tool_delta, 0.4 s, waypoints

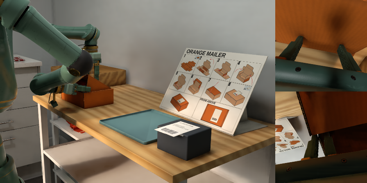R -226 286 1340, 78 21 59, -60 -3 80, 14. L -223 258 1486, 0 100 0, -62 0 78, 80. Base. Camera 375, 0 22 98, 100 0 0

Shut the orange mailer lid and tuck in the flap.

R500500493500501500500 L501501503500500500500 B500500500
